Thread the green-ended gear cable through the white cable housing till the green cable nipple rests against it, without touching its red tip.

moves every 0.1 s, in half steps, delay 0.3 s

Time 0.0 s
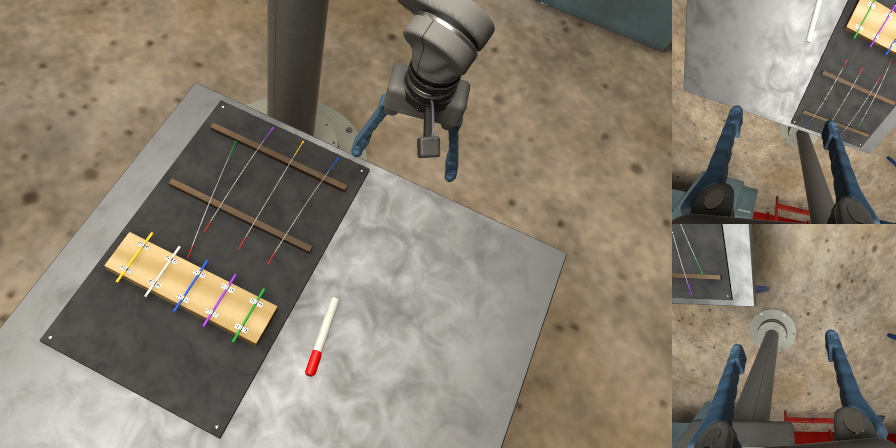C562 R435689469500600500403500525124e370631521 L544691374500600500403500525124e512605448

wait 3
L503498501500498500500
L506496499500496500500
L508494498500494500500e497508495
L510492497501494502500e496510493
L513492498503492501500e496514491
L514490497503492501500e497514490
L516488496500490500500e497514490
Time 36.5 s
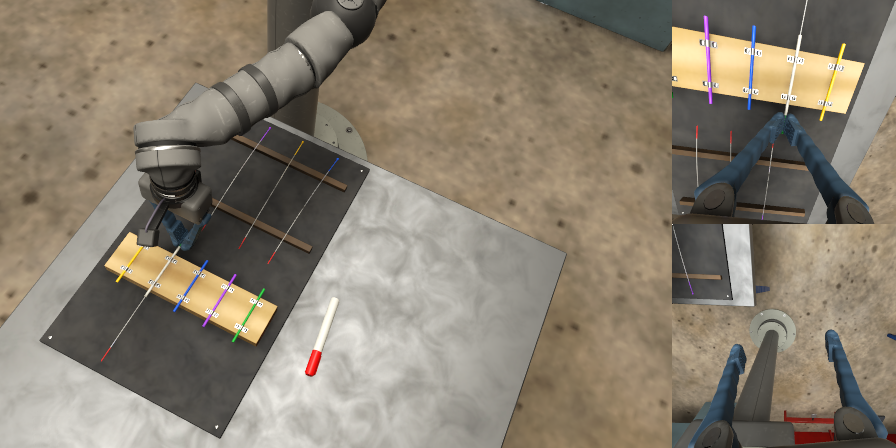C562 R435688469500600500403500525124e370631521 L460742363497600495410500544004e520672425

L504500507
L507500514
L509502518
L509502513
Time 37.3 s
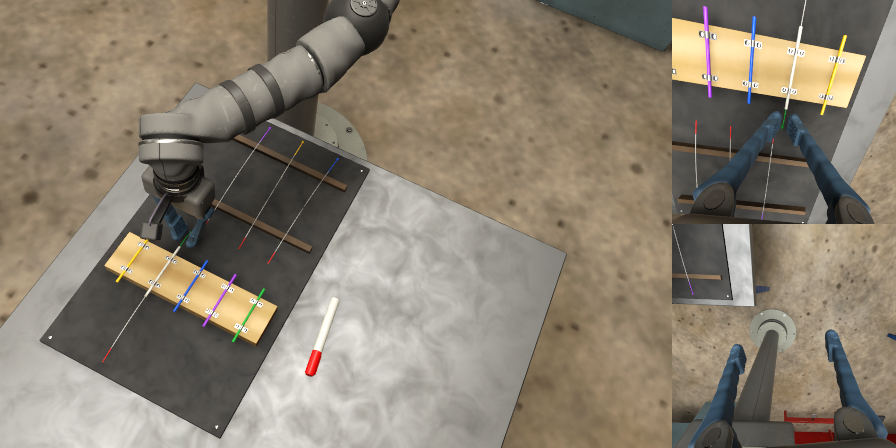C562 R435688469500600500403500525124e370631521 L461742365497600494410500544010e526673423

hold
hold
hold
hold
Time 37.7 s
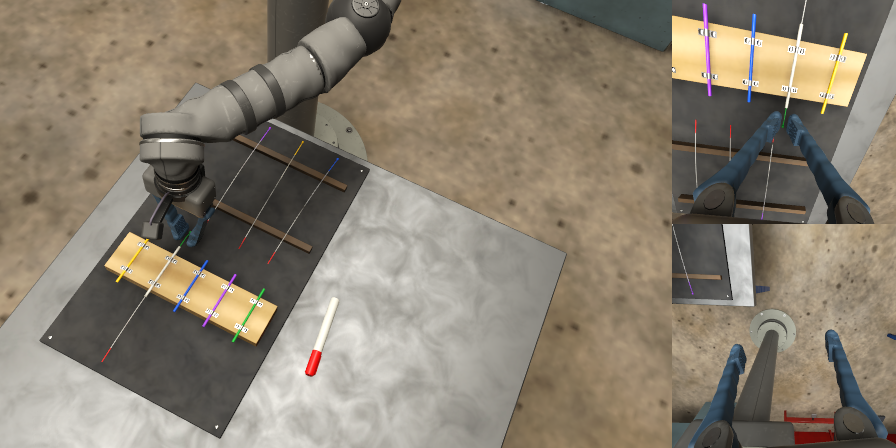C562 R435689469500600500403500525124e370631521 L461742365497600494410500544010e526673423

hold
hold
hold
hold
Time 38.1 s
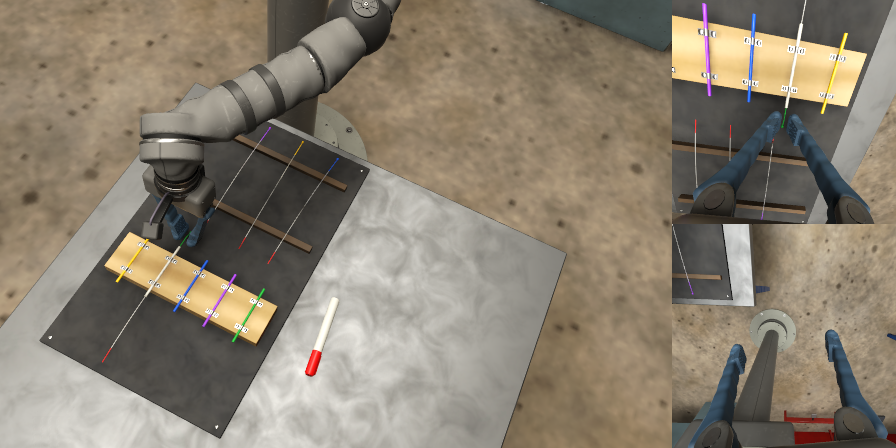C562 R435688469500600500403500525124e370631521 L461742365497600495410500544010e526673423

hold
L507500514e527496491
L513502527
L519502533
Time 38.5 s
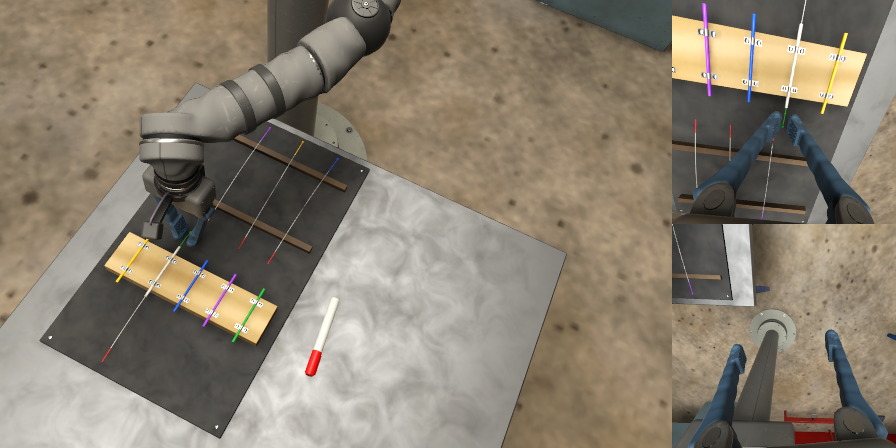C562 R435688469500600500403500525124e370631521 L461742365497600495410500544010e526673423

L517502530
L511502521
L507500514
hold
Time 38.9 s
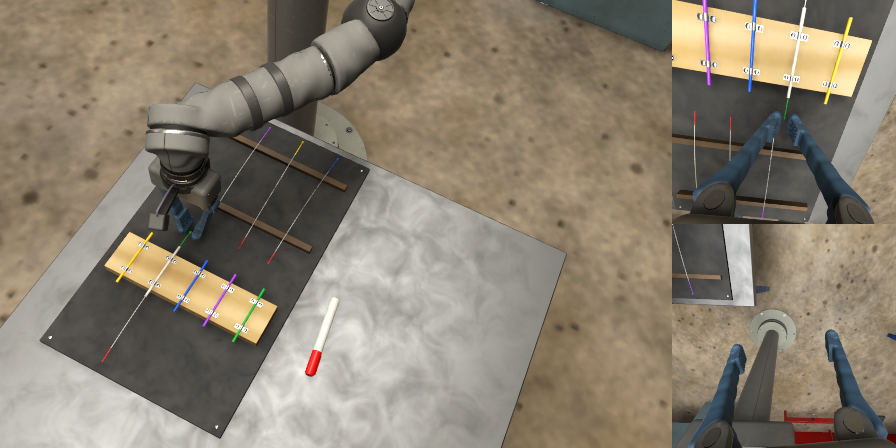C562 R435688469500600500403500525124e370631521 L463742369497600494410500544010e532673422

L502500504
hold
L501500502500500500490
hold
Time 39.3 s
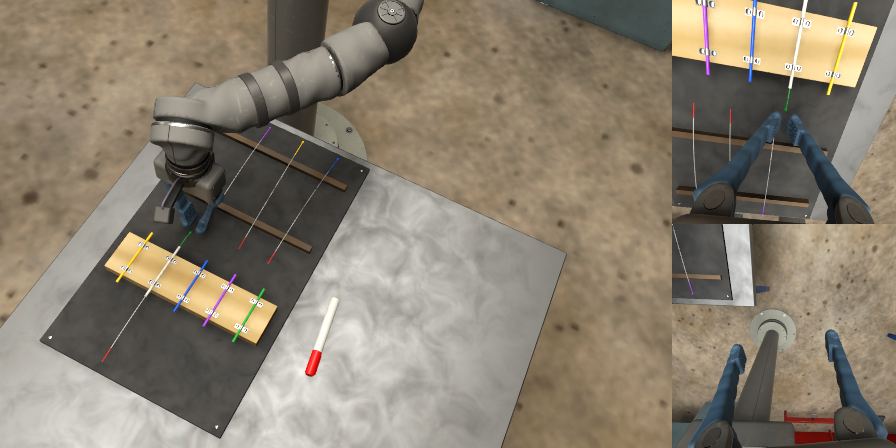C562 R435689469500600500403500525124e370631521 L464742371497600494410500544010e536673421

L500500500
hold
hold
L500500500
hold
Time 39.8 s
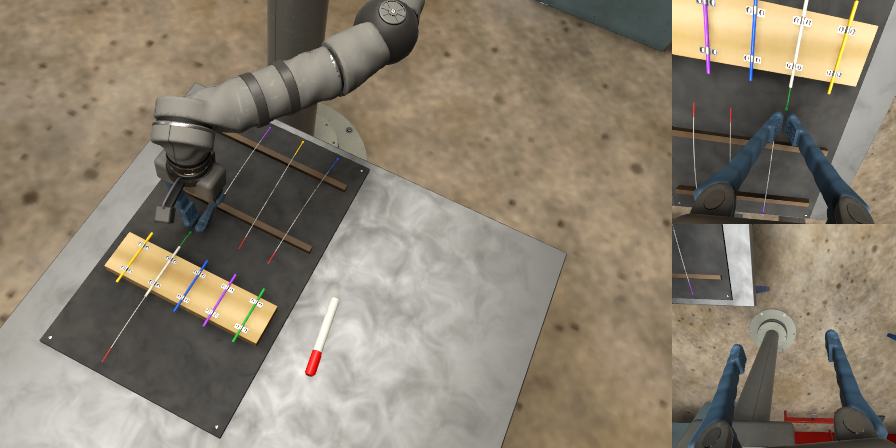C562 R435688469500600500403500525124e370631521 L464742372497600494410500544000e536673421

hold
L498502496
L496504491
L492504484
L490502480
L488500477
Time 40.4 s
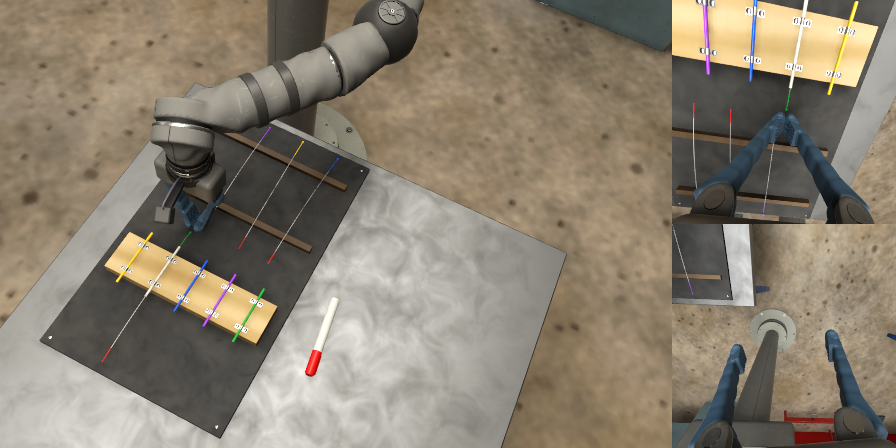C562 R435688469500600500403500525124e370631521 L464742371497600494410500544000e536673421

L487500475
L490500476
L491500482
L493498486
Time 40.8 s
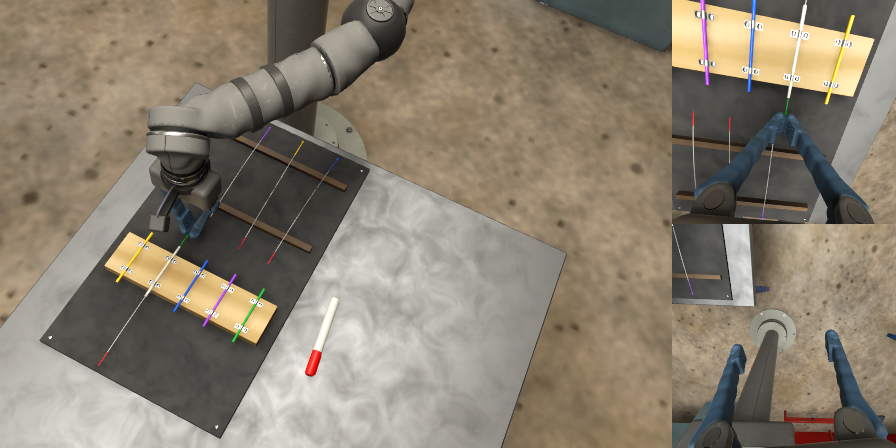C562 R435688469500600500403500525124e370631521 L462742367497600495410500544000e530673422

L495498489
L496496491
L496496493
L496496493
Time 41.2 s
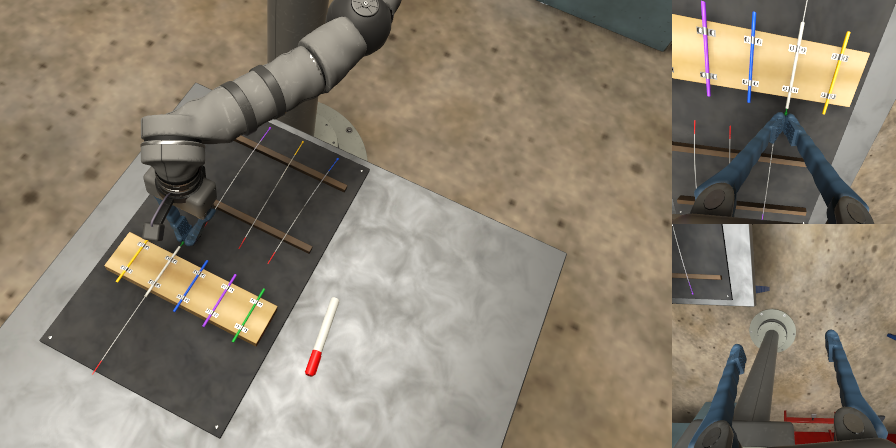C562 R435688469500600500403500525124e370631521 L461742365497600495410500544000e526673423

L497498495
hold
hold
hold
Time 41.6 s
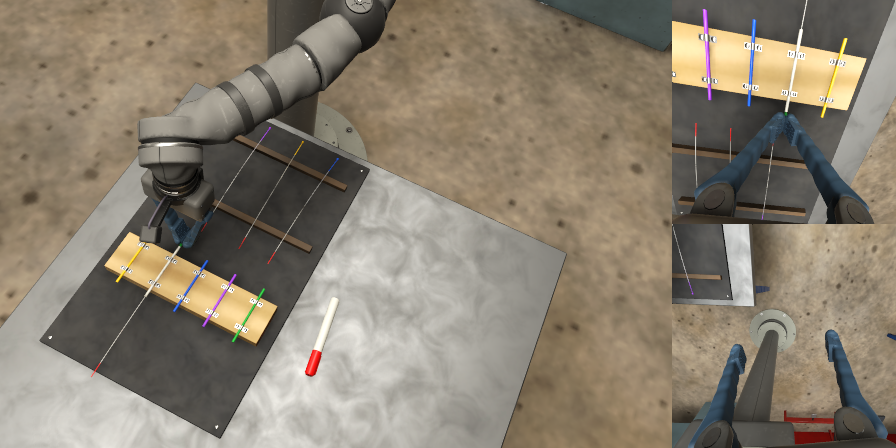C562 R435688469500600500403500525124e370631521 L460742364497600495410500544000e523672424

hold
hold
hold
hold
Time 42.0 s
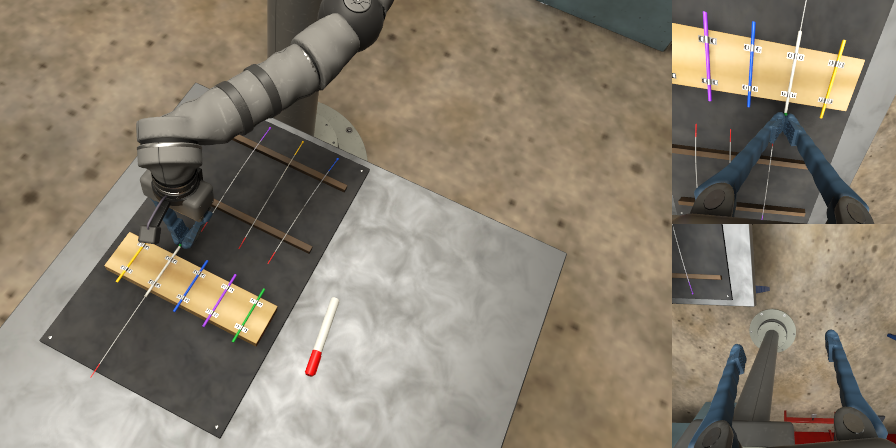C562 R435688469500600500403500525124e370631521 L460742364497600494410500544000e523672424

L501500502
L502500504
L504500507
L504500509
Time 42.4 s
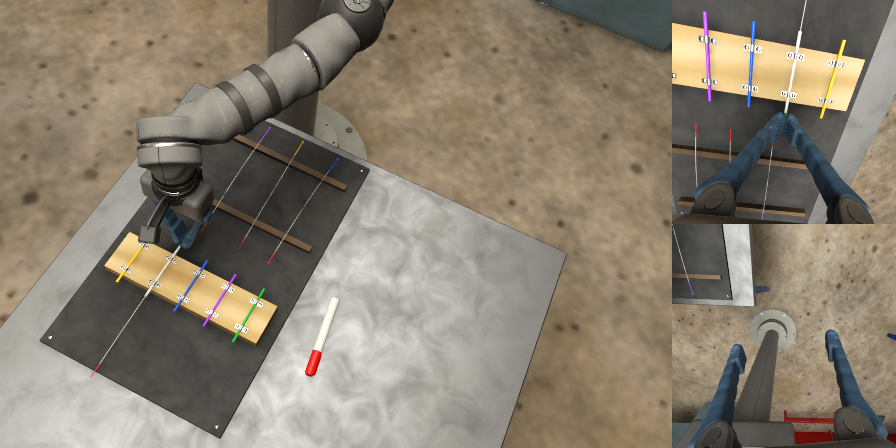C562 R435688469500600500403500525124e370631521 L460742364497600494410500544000e523672424

L505500511
hold
hold
hold
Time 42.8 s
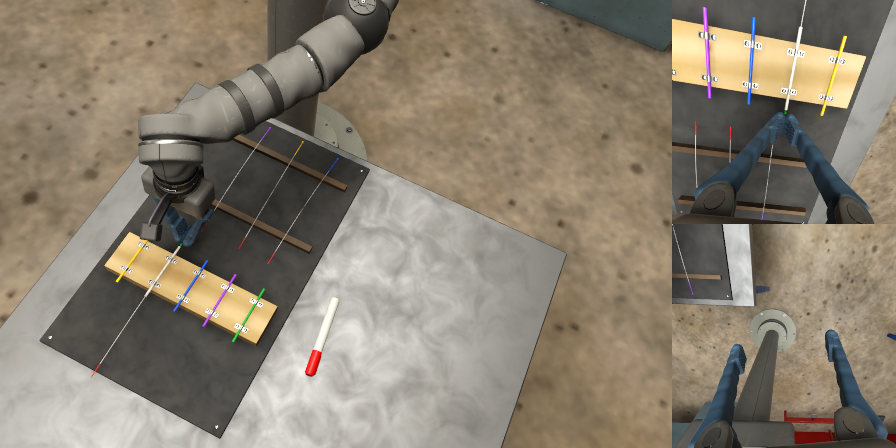C562 R435688469500600500403500525124e370631521 L461742365497600494410500544000e525672424

hold
hold
hold
hold
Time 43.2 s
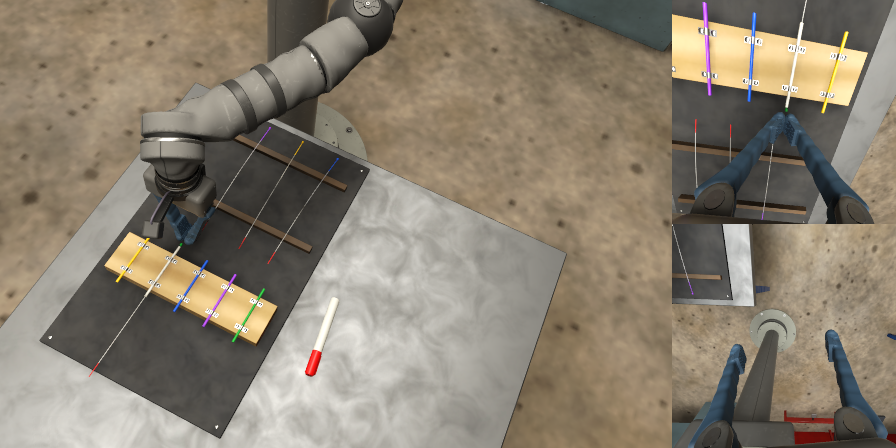C562 R435689469500600500403500525124e370631521 L461742365497600494410500544000e527672423

hold
hold
hold
hold
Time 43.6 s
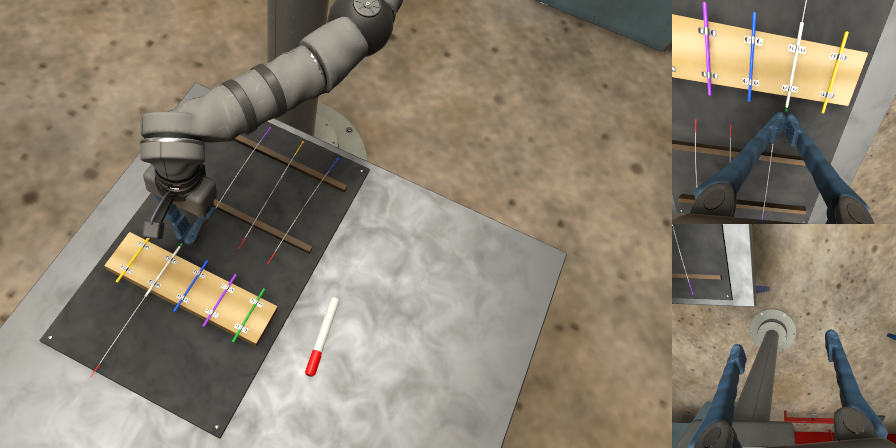C562 R435688469500600500403500525124e370631521 L461742365497600494410500544000e527672423

hold
hold
hold
hold
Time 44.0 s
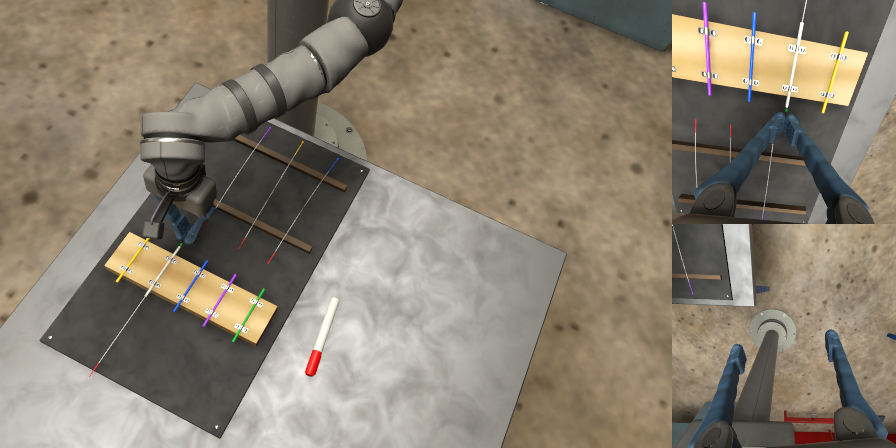C562 R435688469500600500403500525124e370631521 L461742365497600494410500544000e527672423

hold
hold
hold
hold
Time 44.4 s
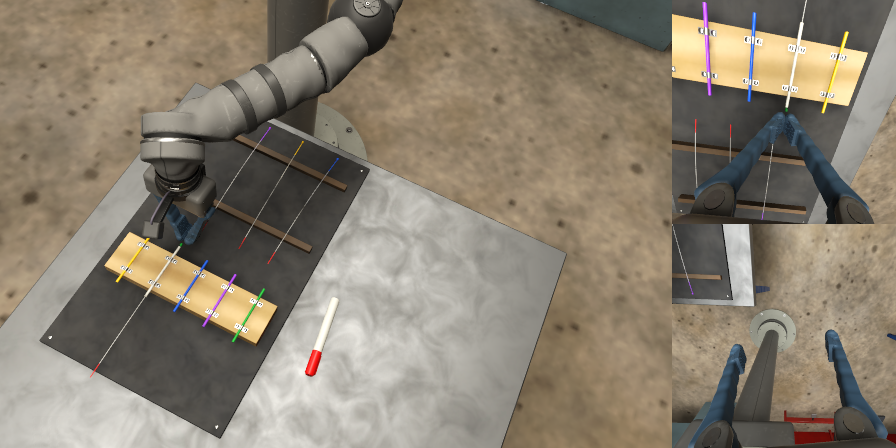C562 R435688469500600500403500525124e370631521 L461742365497600494410500544000e527672423

hold
hold
hold
hold
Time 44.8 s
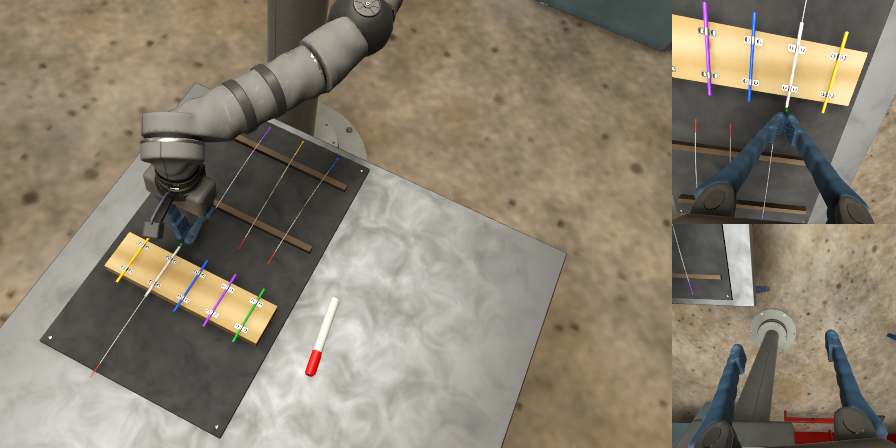C562 R435688469500600500403500525124e370631521 L461742365497600494410500544000e527672423

hold
hold
hold
hold
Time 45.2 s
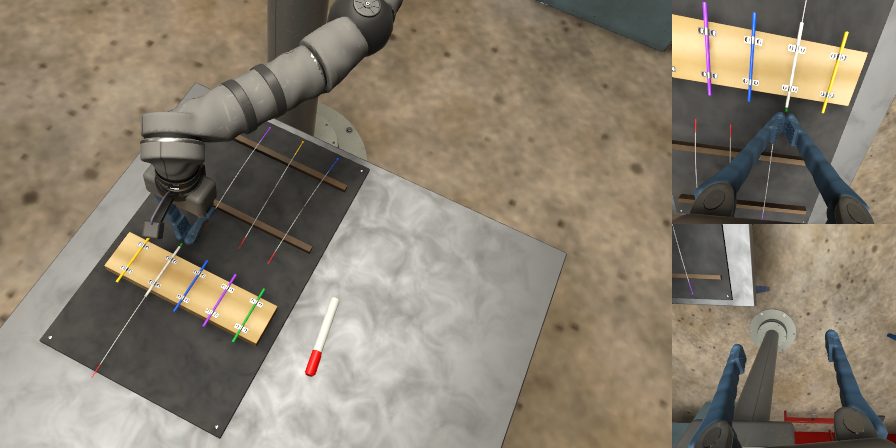C562 R435688469500600500403500525124e370631521 L461742365497600494410500544000e527672423

hold
hold
hold
hold
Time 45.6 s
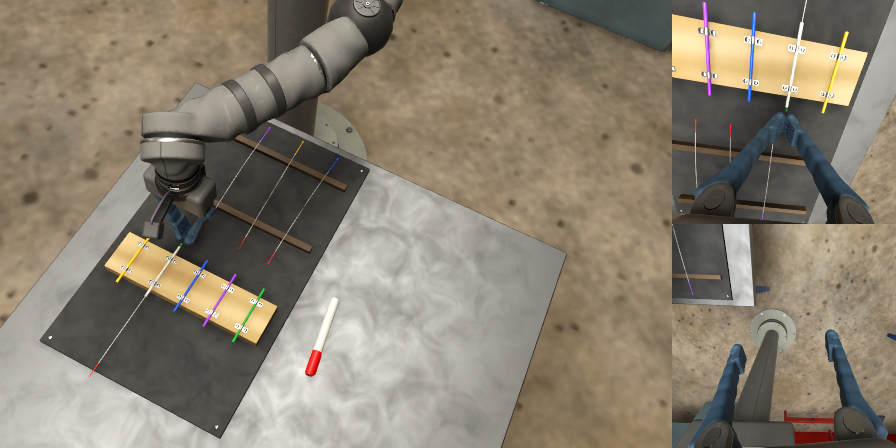C562 R435688469500600500403500525124e370631521 L461742365497600494410500544000e527672423

hold
hold
hold
hold
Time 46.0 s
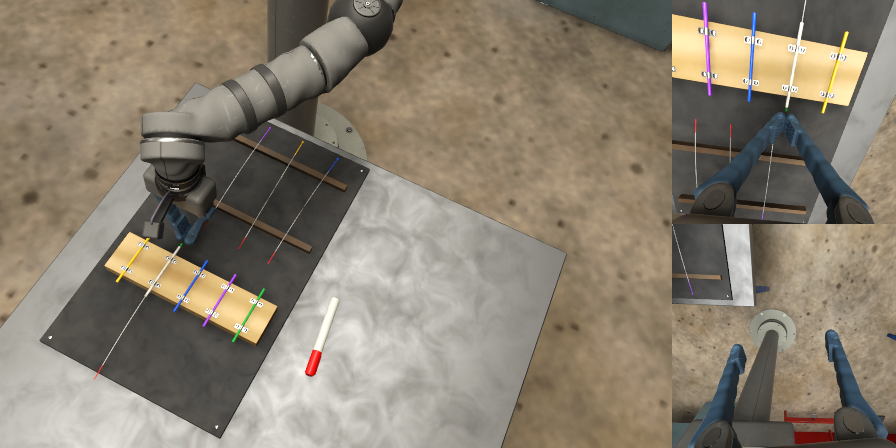C562 R435688469500600500403500525124e370631521 L461742365497600494410500544000e527672423

hold
hold
hold
hold
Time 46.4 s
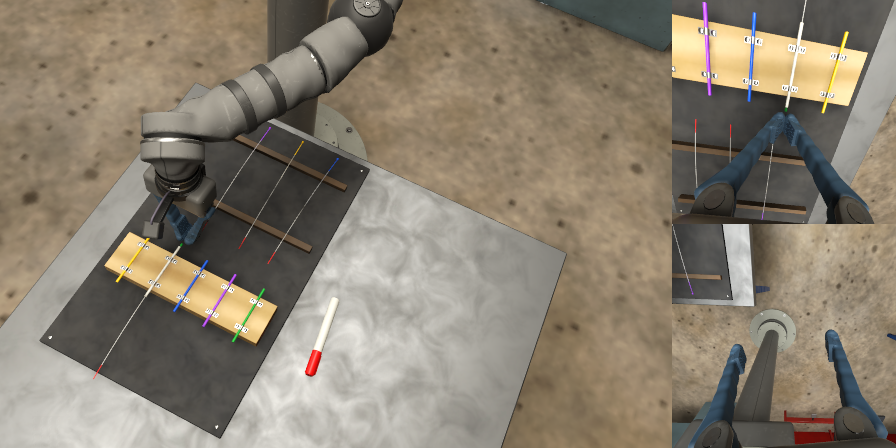C562 R435688469500600500403500525124e370631521 L461742365497600494410500544000e527672423

hold
hold
hold
hold
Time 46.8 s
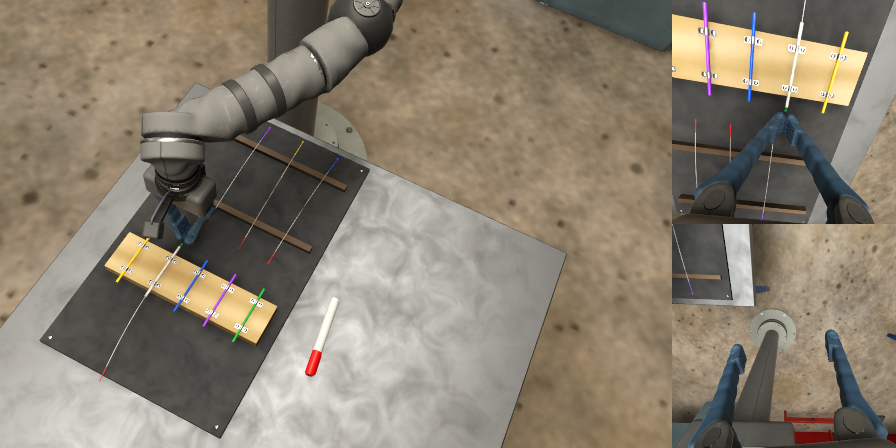C562 R435688469500600500403500525124e370631521 L461742365497600494410500544000e527672423

hold
hold
hold
hold
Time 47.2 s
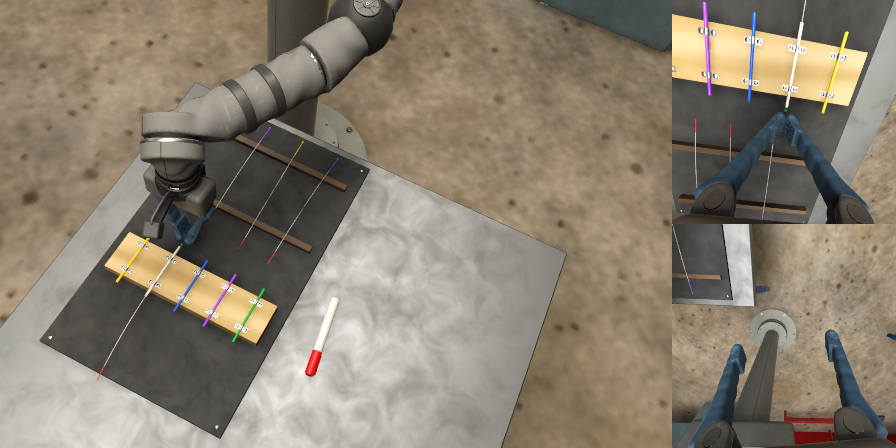C562 R435688469500600500403500525124e370631521 L461742365497600494410500544000e527672423

hold
hold
hold
hold
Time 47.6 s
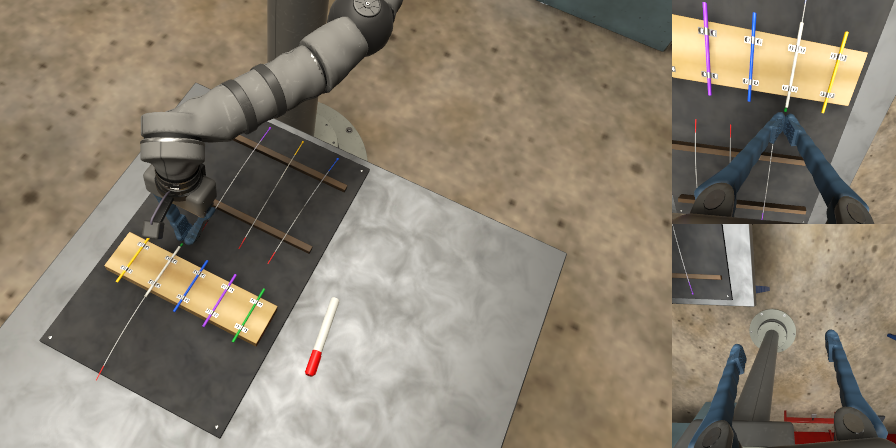C562 R435688469500600500403500525124e370631521 L461742365497600494410500544000e527672423

hold
hold
hold
hold
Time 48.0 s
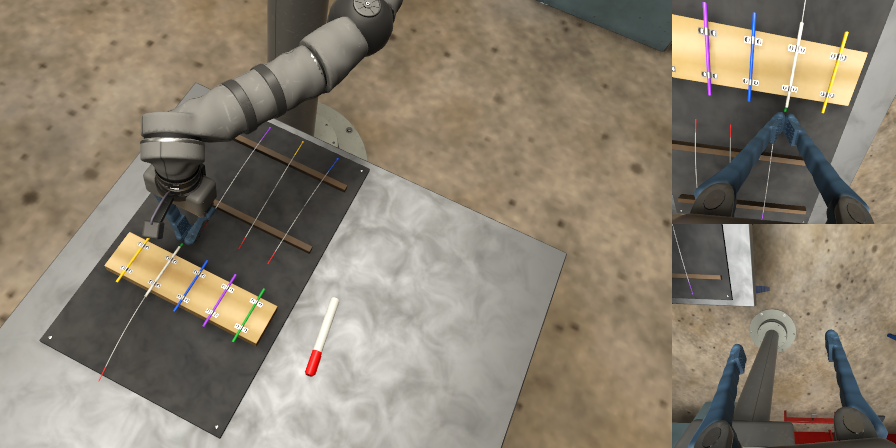C562 R435688469500600500403500525124e370631521 L461742365497600494410500544000e527672423

hold
hold
hold
hold
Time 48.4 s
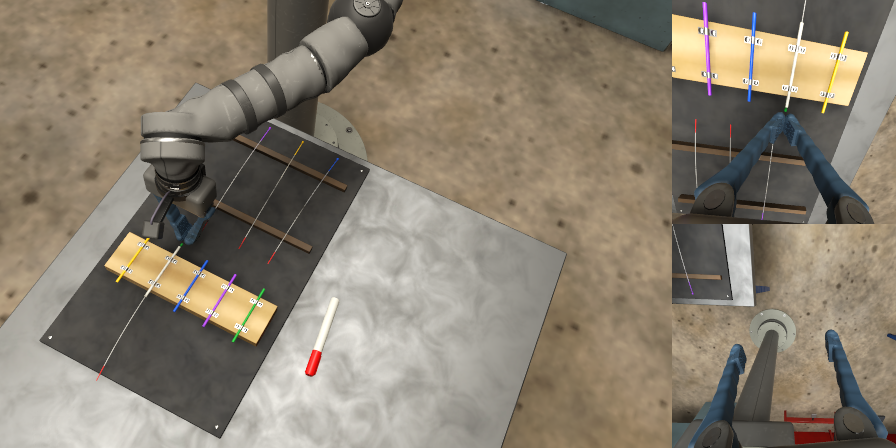C562 R435688469500600500403500525124e370631521 L461742365497600494410500544000e527672423

hold
hold
hold
hold
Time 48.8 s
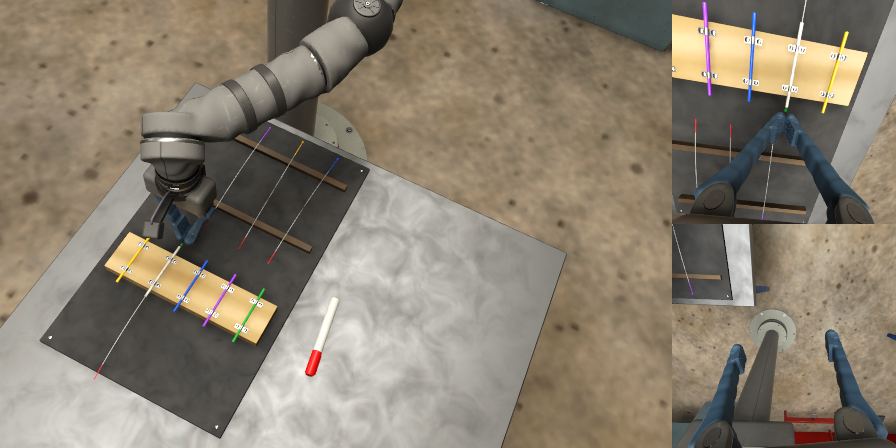C562 R435688469500600500403500525124e370631521 L461742365497600494410500544000e527672423

hold
hold
hold
hold
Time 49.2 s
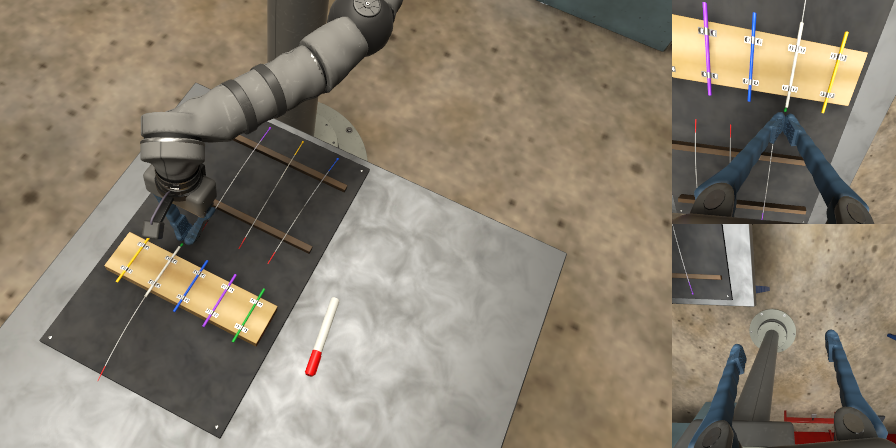C562 R435688469500600500403500525124e370631521 L461742365497600494410500544000e527672423

hold
hold
hold
hold
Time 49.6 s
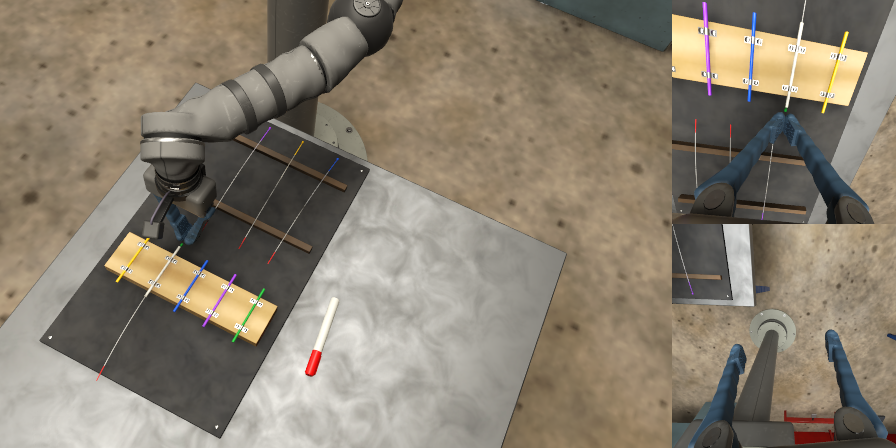C562 R435688469500600500403500525124e370631521 L461742365497600494410500544000e527672423

hold
hold
hold
hold
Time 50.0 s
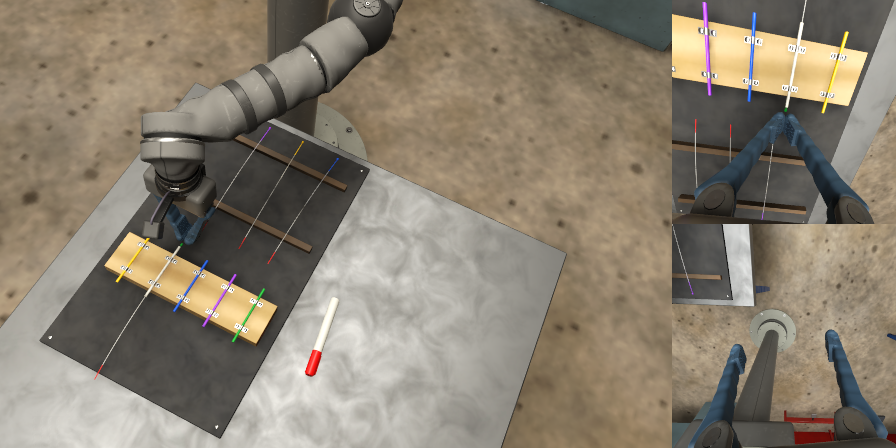C562 R435688469500600500403500525124e370631521 L461742365497600494410500544000e527672423

hold
hold
hold
hold
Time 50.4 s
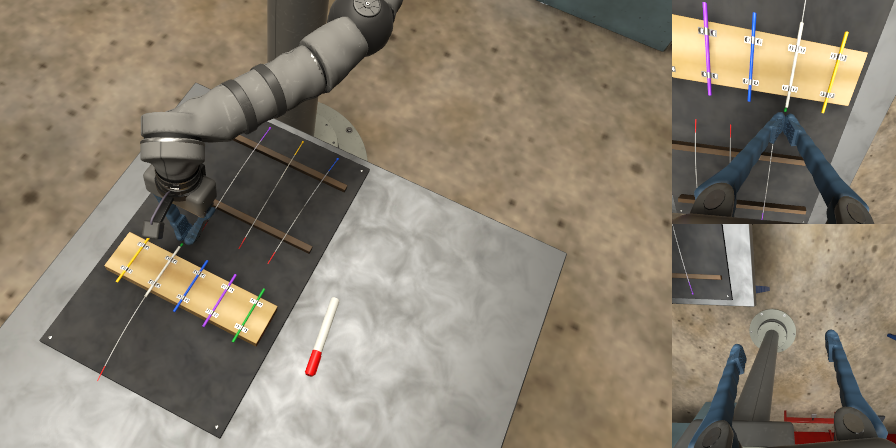C562 R435688469500600500403500525124e370631521 L461742365497600494410500544000e527672423

hold
hold
hold
hold
